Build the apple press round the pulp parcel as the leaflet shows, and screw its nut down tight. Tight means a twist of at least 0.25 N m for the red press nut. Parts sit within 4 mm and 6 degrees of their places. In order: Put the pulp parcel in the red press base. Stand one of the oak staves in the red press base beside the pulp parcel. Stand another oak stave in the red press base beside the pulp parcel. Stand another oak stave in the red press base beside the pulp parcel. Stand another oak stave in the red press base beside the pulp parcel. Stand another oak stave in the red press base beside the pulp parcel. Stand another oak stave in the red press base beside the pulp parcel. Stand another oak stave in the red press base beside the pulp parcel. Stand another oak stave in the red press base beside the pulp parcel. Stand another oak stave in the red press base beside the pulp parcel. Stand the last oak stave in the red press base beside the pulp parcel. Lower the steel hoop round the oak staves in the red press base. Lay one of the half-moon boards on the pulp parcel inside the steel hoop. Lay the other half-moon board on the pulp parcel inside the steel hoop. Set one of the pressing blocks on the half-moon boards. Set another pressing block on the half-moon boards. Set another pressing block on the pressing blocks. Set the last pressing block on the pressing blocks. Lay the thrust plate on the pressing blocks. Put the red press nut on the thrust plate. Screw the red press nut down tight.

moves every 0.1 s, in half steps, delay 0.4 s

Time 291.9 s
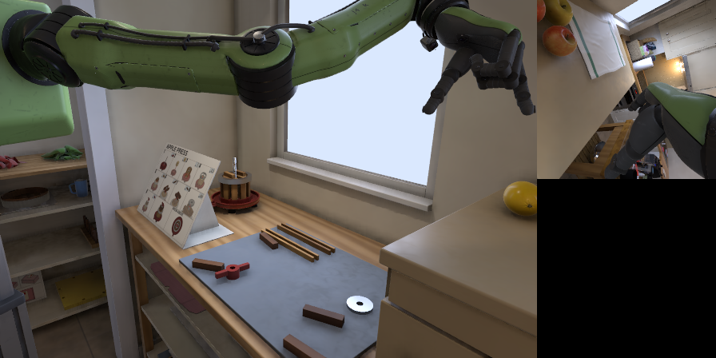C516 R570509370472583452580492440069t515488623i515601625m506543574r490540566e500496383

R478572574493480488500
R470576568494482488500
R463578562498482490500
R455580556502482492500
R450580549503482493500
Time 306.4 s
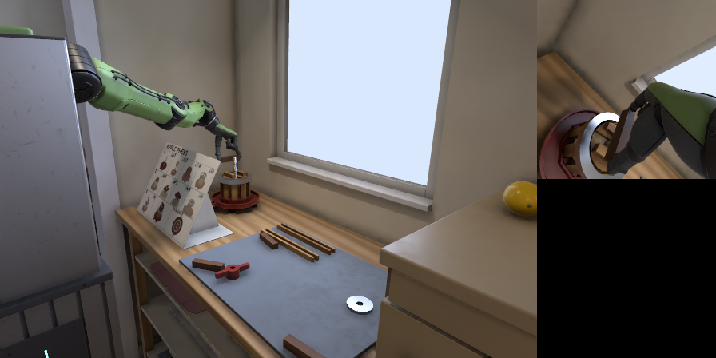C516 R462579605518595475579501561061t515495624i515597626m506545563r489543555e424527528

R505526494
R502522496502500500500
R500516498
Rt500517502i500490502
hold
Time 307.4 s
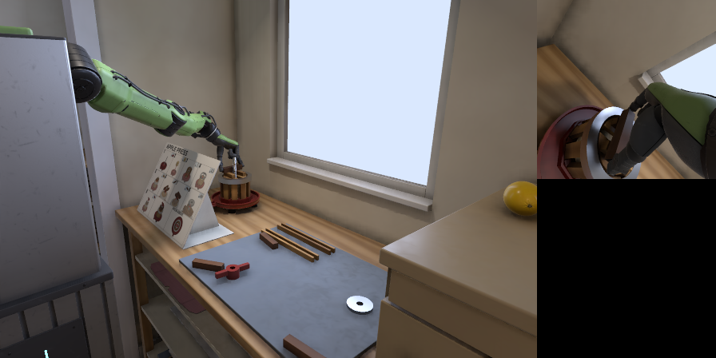C516 R464589603522595478578497562061t514495624i515597626m506545563r489543555e424531526

Rt500497500i500503499
Rt501497500
hold
Ri500499500
hold
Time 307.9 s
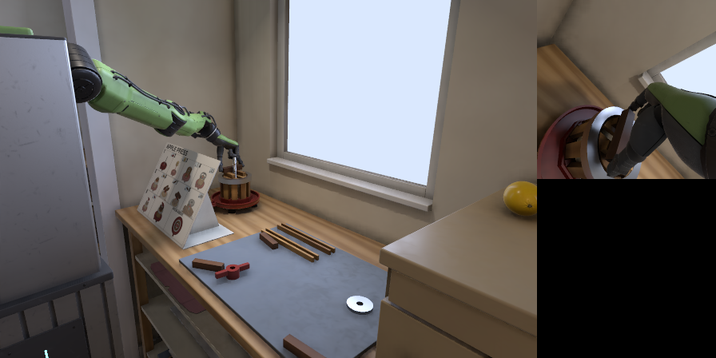C516 R464590603522595477578497562064t514492624i515599626m506545563r489543555e424531526

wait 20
Rr500499501
hold
hold
hold
hold
Rr500501500
hold
hold
hold
hold
hold
hold
hold
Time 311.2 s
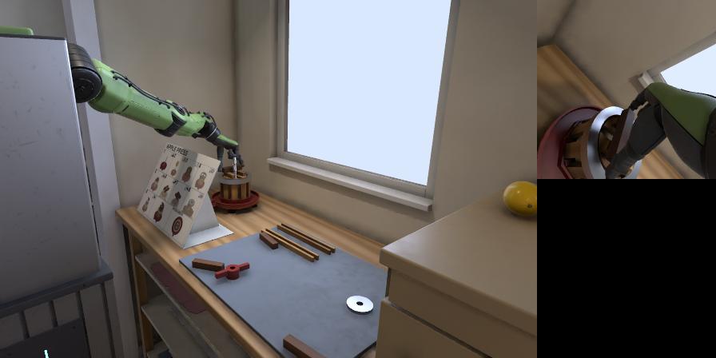C516 R464590603522595477578497562068t514490624i515600625m506545563r489543556e424531526

hold
hold
Rr500499500
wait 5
R500498500
R500488500500500500500r500501500
R500474500498500498500
R500454502498502498500t500499500i500502500m500499503r500499503
R500446502498502498500i500503500m500500506r500499505
R500460500i500503499m500500506r501499505
Ri500502499m500500506r501499506
Rm500499505
R500500500500500500500t501500500m500500504r500499504
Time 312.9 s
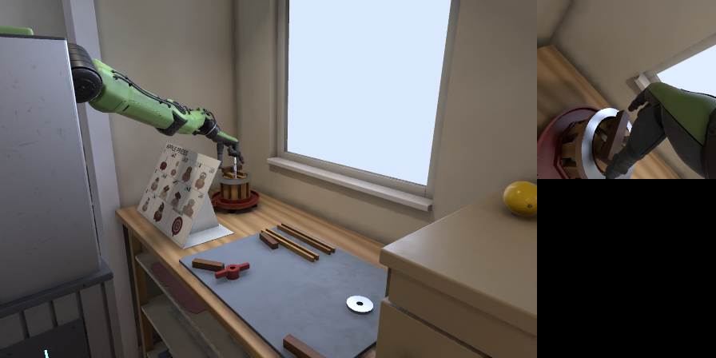C516 R464585603523594476579497562068t514489623i515601625m506544564r489543556e425530526

hold
hold
Rm500500501r500500501
hold
hold
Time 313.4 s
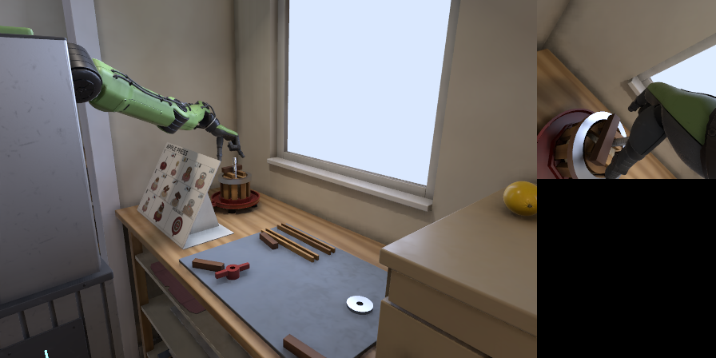C516 R464580604523594475579497561068t515489623i515600625m506543573r490541564e426529526

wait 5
B500500498
B500500487
B500500470
R504500496 B500500452
R506500496 B500500440
R506500496 B500500436
B500500440
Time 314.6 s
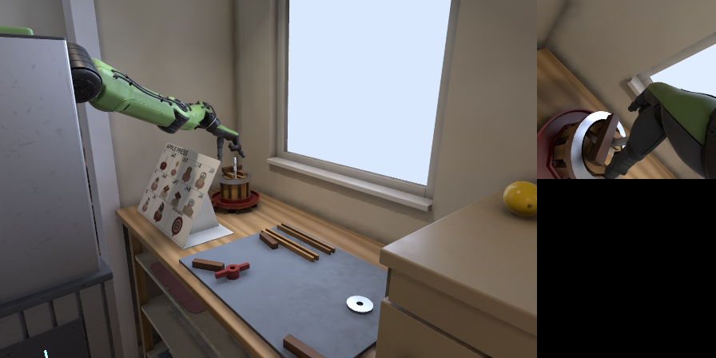C516 R466580603523594475580496560068t515489623i515600625m506544574r490541566e427529525

R498498500 B500500451
R496498500500500500500 B500500467
R494498501
R492500503
hold
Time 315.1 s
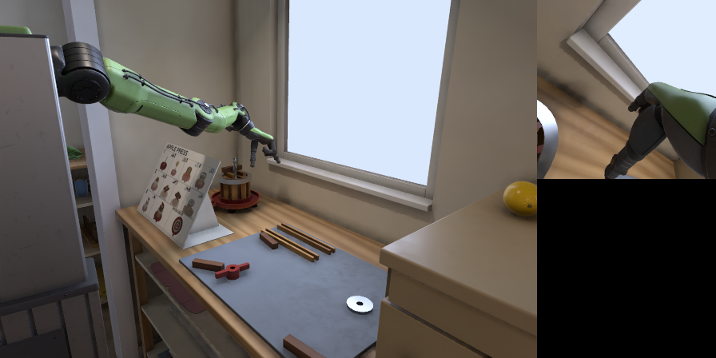C516 R503580580517594471590497543068t515489623i515600625m506544574r490541566e449529513

hold
R502498498500500500500
hold
R500500500
hold
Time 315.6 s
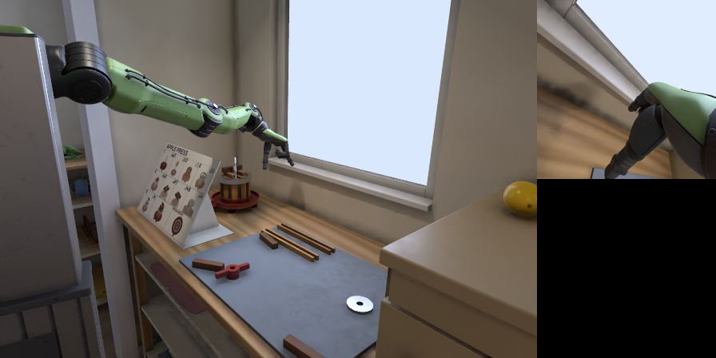C516 R512580573516594470593497538068t515489623i515600625m506544574r490541566e454529508

hold
hold
hold
hold
R500494500
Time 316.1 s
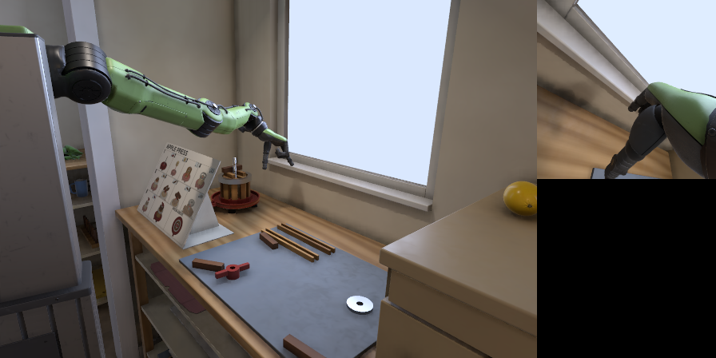C516 R512580573516594470593497538068t515489623i515600625m506544574r490541566e454529508

R500482500e500482500
R500464500e500464500
R500452498e500454500
R498450498e500454500
R498458498e500456500
R500472500e498468500
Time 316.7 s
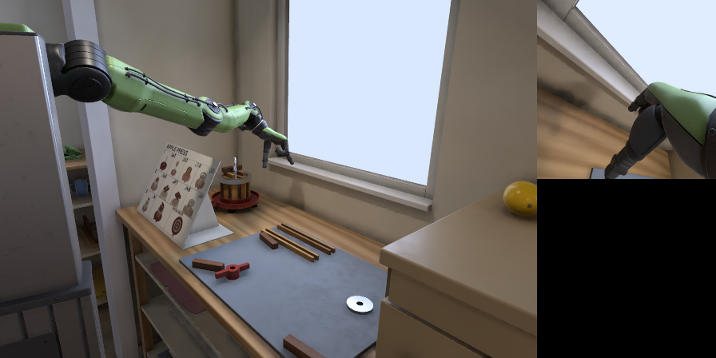C516 R512577573516594470592497538068t515489623i515600625m506544574r490541566e454528508

hold
hold
hold
hold
hold
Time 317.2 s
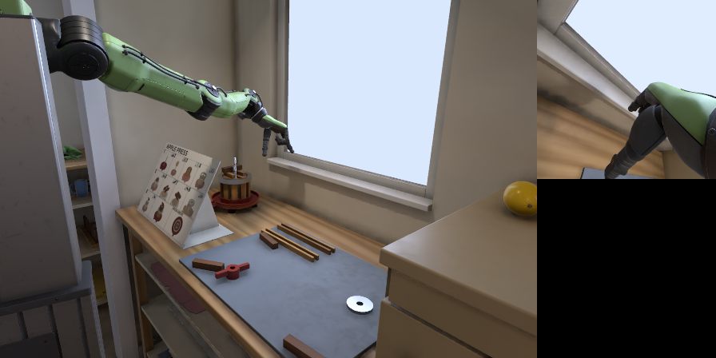C516 R512567572516594470593497538068t515489623i515600625m506544574r490541566e454516508

hold
R500498500500500498500t500502501i500502500
R504494497502494486500t500499500i500505498
R505490493503488471500
R502490487504484467500
R499492480504482467500
R496494476505482469500
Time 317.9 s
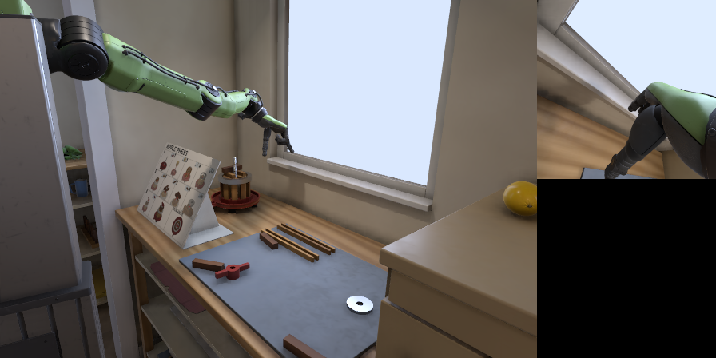C516 R512567573516594470592496538068t515489623i515600625m506544574r490541566e454517508

R497496472507480468500
R497498470507476470500
R497502470506474475500
R496508474504470479500
R494514479505468485500
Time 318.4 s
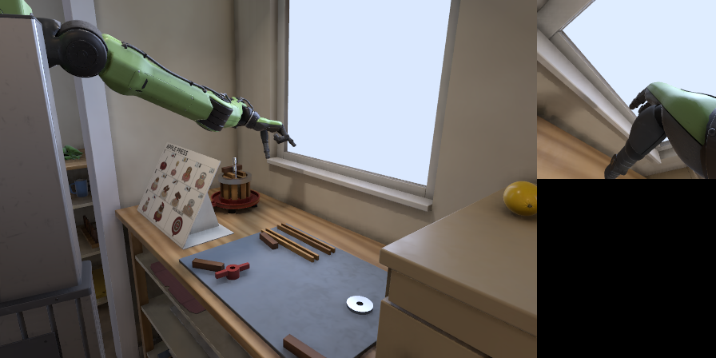C516 R513565569545586478582470549071t515488623i515605624m506544574r490541566e465523493

R489524486501464492500
R486534488498464498500
R486546490493464505500
R486554490488466512500
R488560488482470515500
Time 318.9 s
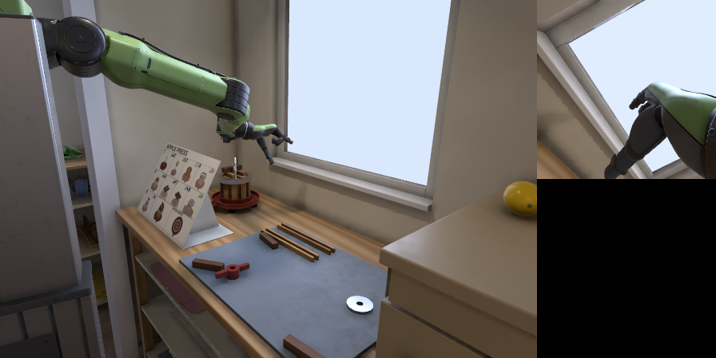C516 R513565563566575497558450564071t515488623i515605624m506544574r490541566e478512480

R489562486481472518500
R495560483479474522500
R500554480479476522500
R506550479476478523500
R510546476476480523500
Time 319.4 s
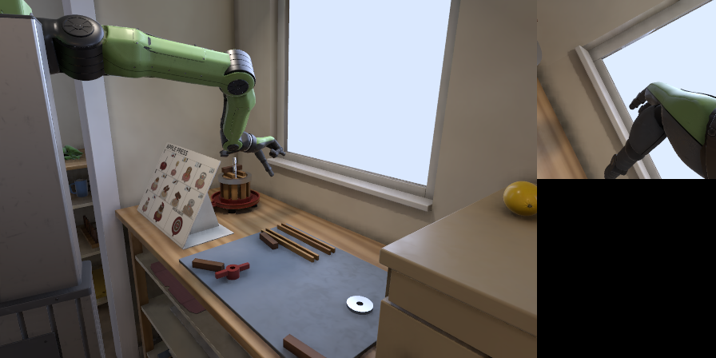C516 R509577561561578512537458583071t515488623i515605624m506544574r490541566e481498482

R514538473476480523500
R518530473477478522500
R521520472480476524500
R523514468482476523500
R520508464486474523500
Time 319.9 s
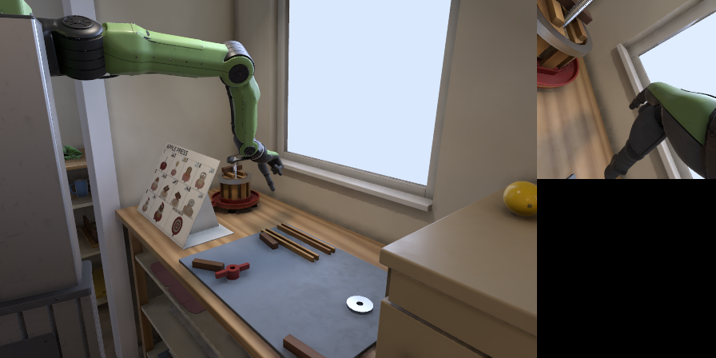C516 R509591556543590506524482596071t515488623i515605624m506544574r490541566e479492486

R517504460490472522500
R514504455496470521500
R507506448500468522500
R498510443502468522500
R491512439503468520500
